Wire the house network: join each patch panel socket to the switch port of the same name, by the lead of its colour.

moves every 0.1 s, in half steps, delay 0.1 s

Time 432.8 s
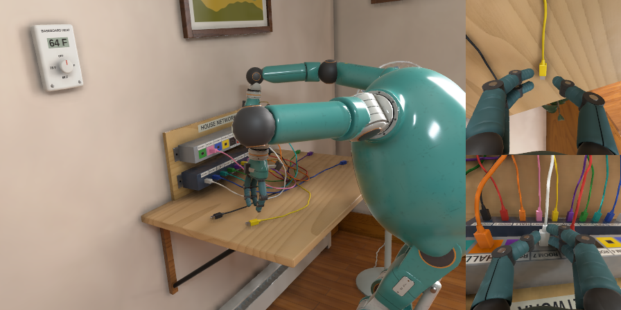C516 R510597654485599495451488413008t500488645i512512647m488514647e593541659 L508624534488599498537502407029t500524645i512477647m488477647e508548464

R490500508
R494500504
R498500500
R502500498
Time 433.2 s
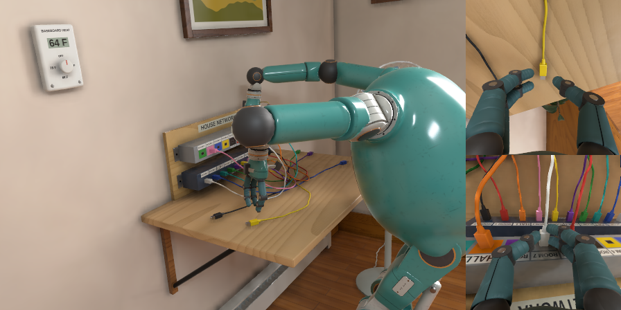C516 R510597654484599495451488414008t500488645i512512647m488514647e594540660 L507624534488599497537502407029t500524645i512477647m488477647e508548464

R502500498
hold
hold
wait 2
L502518500t500499500i500501500m500501500
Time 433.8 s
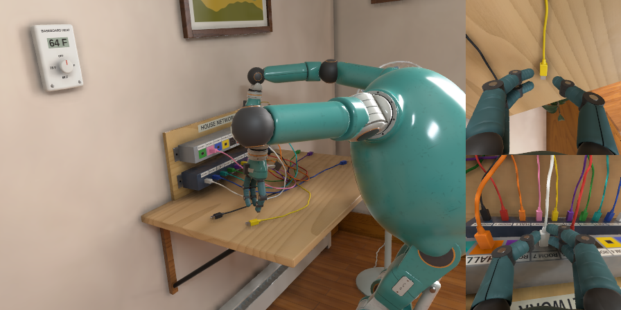C516 R510597654484599496451488414008t500488645i512512647m488515647e595540661 L507624534488599497537502407029t500524645i512477647m488477647e508548464

L502536500500498500500t500494499i500505499m500505499
L500544500t500499500i500501500m500501500
L500542500t500493498i500506498m500506498
L502538500t500500501i500501501m500501501
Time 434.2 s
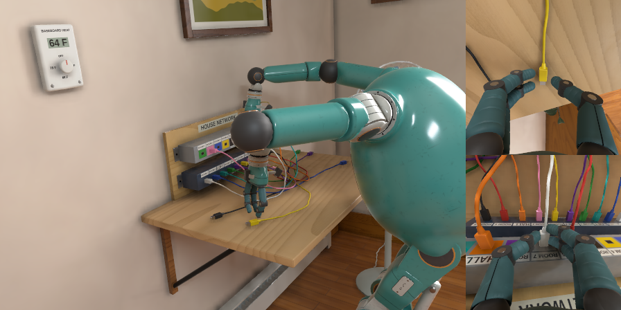C516 R510597654484599496451488414008t500488645i512512647m488515647e595540661 L507632534488599497537502407024t500521645i512480646m488480646e507553465

L502530500t500496499i500503499m500503499
L500516500t500502501i500499501m500499501
hold
L500502498m500499501
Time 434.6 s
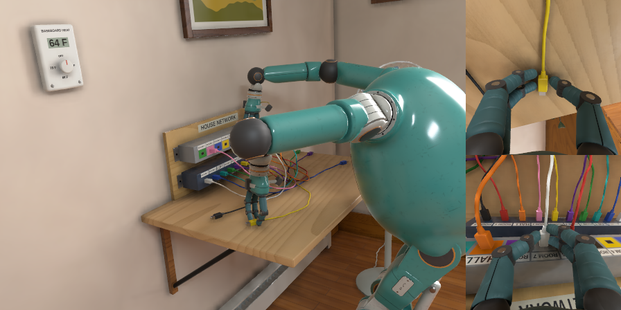C516 R510597654484599496451488414008t500488645i512512647m488515647e595540661 L508637534488599497537502407020t500519645i512482646m488481646e506555465

Lt500502501i500498501
hold
Lt500502501
Li500497501
Lt500503502i500497502
L500502498t500498501i500502501m500504500
Lt500496501i500503501m500505500
L502502496t500495500i500505500m500505500
Lt500494500i500506500m500505500
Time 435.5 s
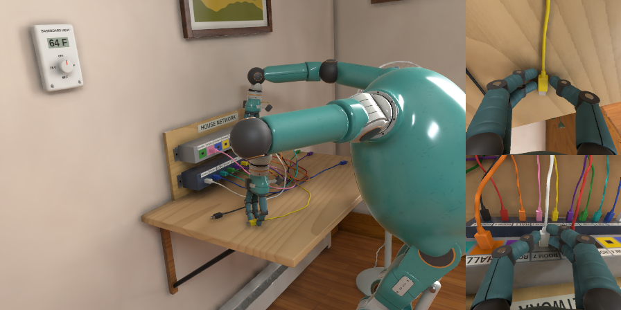C516 R510597654483599496451488414008t500488645i512512647m488515647e595540661 L508636534488599498537502407016t500517646i512483647m488484647e506555465

Lt500494500i500506500m500503500
L500502500t500499500i500505500m500501500
Lt500497499i500501499m500502499
Lt500491496i500505497m500507497
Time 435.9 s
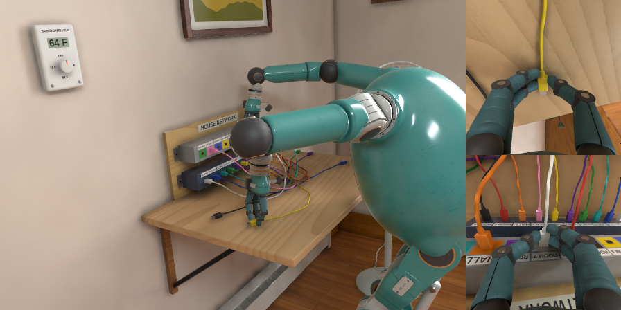C516 R510597654484599496451488414008t500488645i512512647m488515647e595540661 L508636534488599497537502407011t500515647i512488647m488485648e506555465

Lt500485493i500509496m500511495
Lt500481491i500512495m500514494
Li500512495
Lt500483492m500514495
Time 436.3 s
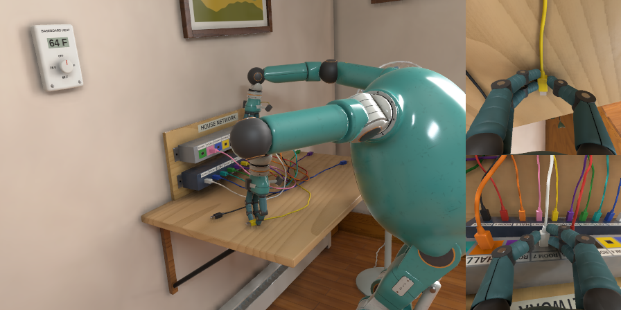C516 R510597654484599496451488414008t500488645i512512647m488515647e595540661 L508637534488599497537502407008t500513645i512488646m488486647e506555465

hold
hold
Rt500514494i500490496m500487495 L500478500
Rt500504497i500498498m500495497 L500454504500502500500e502470500
Rt500493500i500507500m500505499 L501432520500510500500
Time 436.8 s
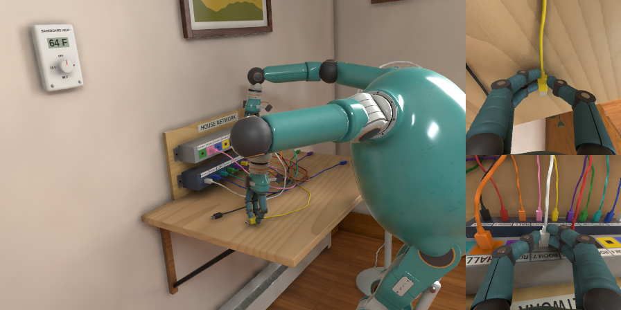C516 R510597654484599496451488414009t500488645i512512647m488515647e595540661 L508632535488599498537502407008t500512645i512488646m488486647e507552465

R502496498t500489500i500510500m500508499 L499422536500520500500
R510476498t500488501i500510501m500508500 L498422554502530500500
R520458497500504500500t500493500i500506500 L496428566502534500500
R540460493500516500500t500498500i500502500m500502500 L494436574502536500500
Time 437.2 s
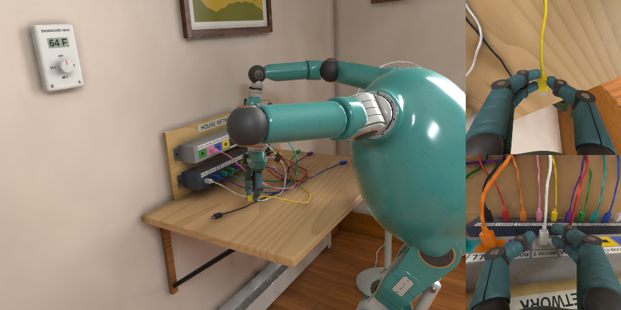C516 R512592653484599496450488414029t500476646i512522647m488522646e597538662 L507615545488599501518503402008t500512645i512488646m488486647e504548471

R560472490500530498500 L495442580500536498500
R570482490500536498500e559468530 L495450584500536498500
R570490494500538498500 L495456590502536500500
R568494498500540498500 L493458592504536500500
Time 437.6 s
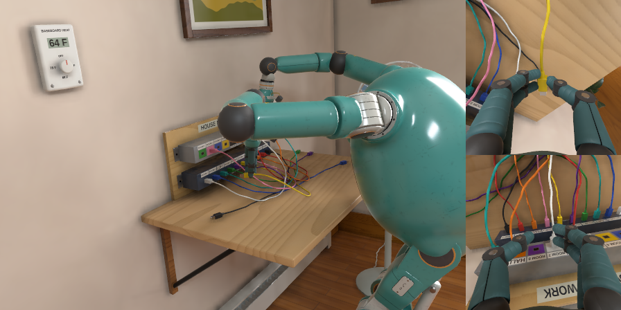C516 R526587651484599501430489429029t500476646i512523647m488523646e609531668 L506604564490599505490504401008t500512645i512488646m488486647e498549488

R566498504500540498500 L493458590502536500500e489492582
R566504508502540498500 L493458590502536500500e493488582
R566512508500540498500 L495458592502536500500e497490582
R564522508500538496500 L495462592502536500500e503492584
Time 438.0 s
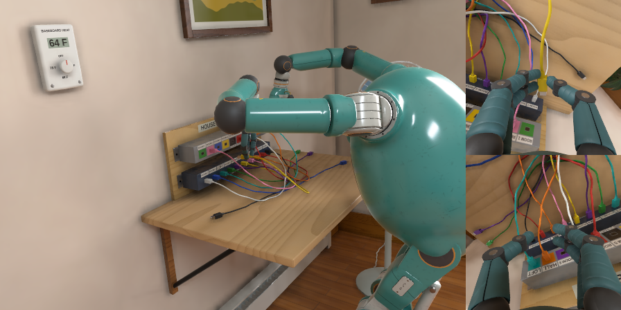C516 R541588653486599506412490453029t500476646i512523647m488523646e621529673 L504595584492599508464505407008t500512645i512488646m488486647e496547506

R562522508500538496500 L493460594504536500500
R562526508500540498500 L493466594504534500500
R564530508500540498500 L493478596502534500500
R564526508500538498500 L493500590502528500500
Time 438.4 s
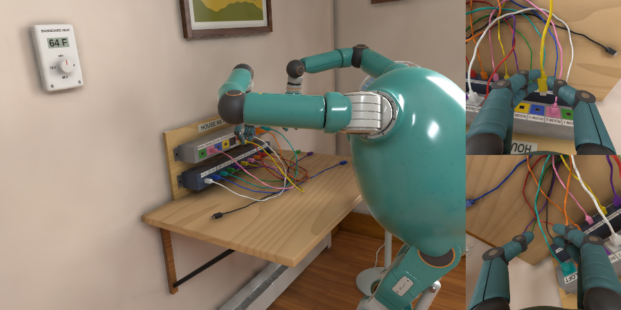C516 R555594655490599510402492481029t500476646i512523647m488523646e631529676 L503588605496599512441507420008t500512645i512488646m488486647e499545526

R562526508500538496500 L491524576502520500500
R562528508500540496500 L480540557
R560530508500540498500 L469542539
R560532508498538498500 L467532527502500502500
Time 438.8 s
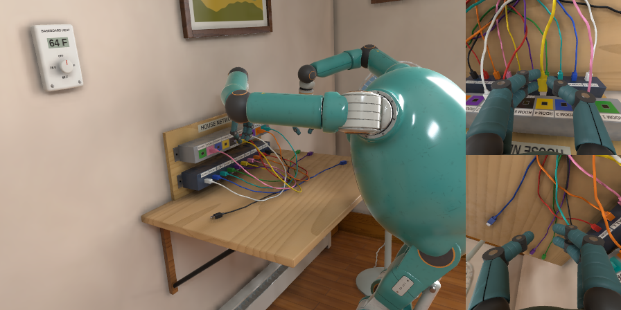C516 R569600657495599513401493510029t500476646i512523647m488523646e640530678 L498595618497599512434507425008t500512645i512488646m488486647e503549537

R560532508498538498500 L471516521
R560532508500540498500 L482504513
R558532508500538498500
R556534508498536498500e538504497
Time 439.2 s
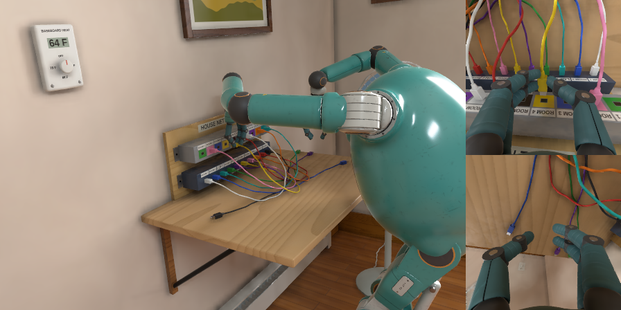C516 R582607659500599513408495538029t500476646i512523647m488523646e650532678 L495597621497599513433507426008t500512645i512488646m488486647e504550540

R554534508498536498500
R548534506500534498500
R546534506500534498500
R546534506498532498500
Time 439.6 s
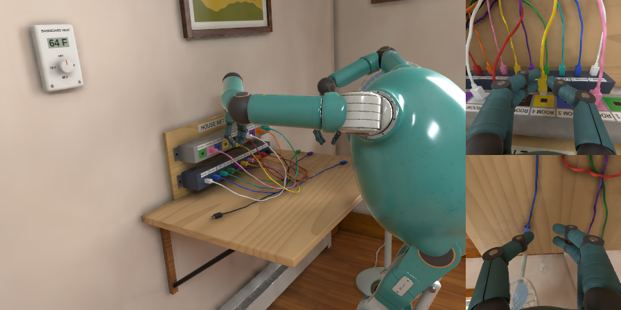C516 R593614660504599512421496561029t500476646i512523647m488523646e658534678 L495597621497599513434507426008t500512645i512488646m488486647e504550540

R544534507498532498500
R544534507498532498500
R542534507498530498500
R534528505500524498500
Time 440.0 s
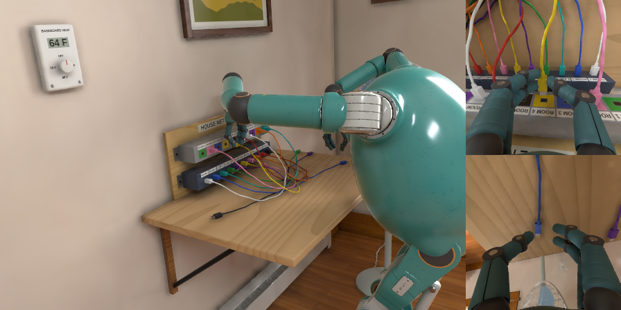C516 R603622662508599509437498578029t500476646i512523647m488523646e665536677 L495597621497599513434508426008t500512645i512488646m488486647e504550540

R524518503500518500500
R512510502
hold
R502500500
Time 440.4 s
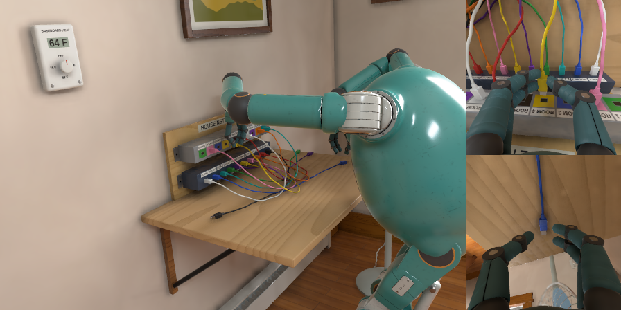C516 R606624662509599508444498583029t500476646i512523647m488523646e667536677 L495597621497599513434507426008t500512645i512488646m488486647e504550540

hold
L498500500
L492500506502500498500
L484502511
L482502513502502498500
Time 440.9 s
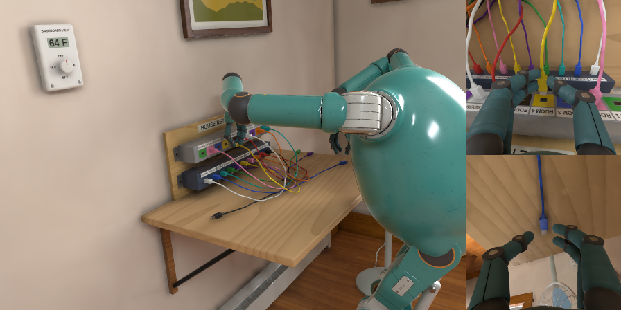C516 R606624662509599508444498583029t500476646i512523647m488523646e667536677 L493597622498599514434509426008t500512645i512488646m488486647e505550541

L484500513
L486500512
L486500510
hold
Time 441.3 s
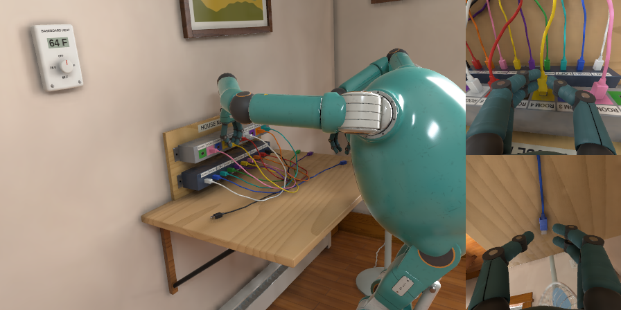C516 R606624662509599508444498583029t500476646i512523647m488523646e667536677 L490597624499599514433510426008t500512645i512488646m488486647e506550544

L494500504
hold
hold
L490500508
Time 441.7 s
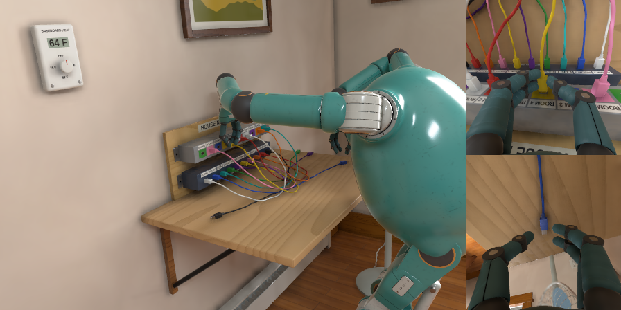C516 R606624662509599508444498583029t500476646i512523647m488523646e667536677 L490597625499599514433509426008t500512645i512488646m488486647e506550544

L484500513
L480500515
L477500517
L482502513
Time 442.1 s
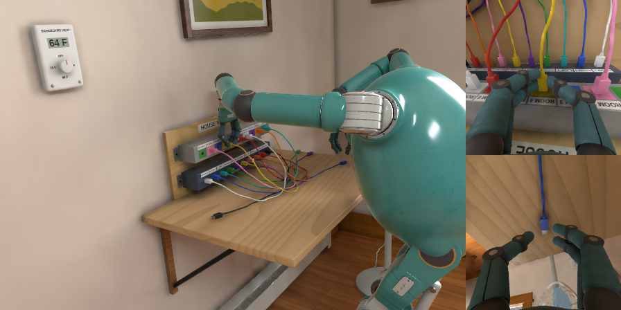C516 R606624662509599508444498583029t500476646i512523647m488523646e667536677 L488597626499599513433509426008t500512645i512488646m488486647e508550548

L484500513504498502500
R496502504
hold
hold
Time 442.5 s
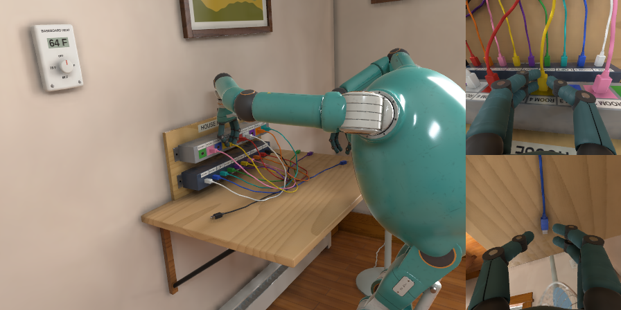C516 R606624662509599508444498583029t500476646i512523647m488523646e667536677 L488597626500599513433510426008t500512645i512488646m488486647e508550548

hold
L488500508
L494500504
L498500502
L502500498
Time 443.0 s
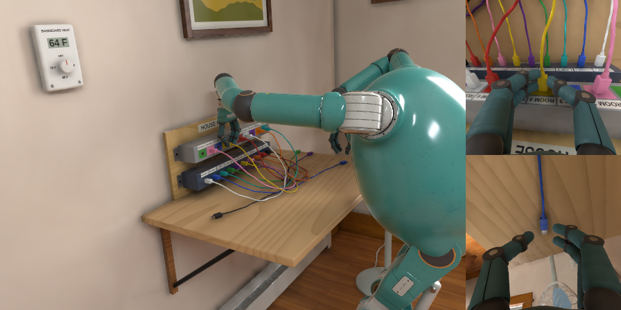C516 R606624662509599508444498583029t500476646i512523647m488523646e667536677 L488597626499599514433510426008t500512645i512488646m488486647e507550546

hold
L502500500e498492498
hold
hold
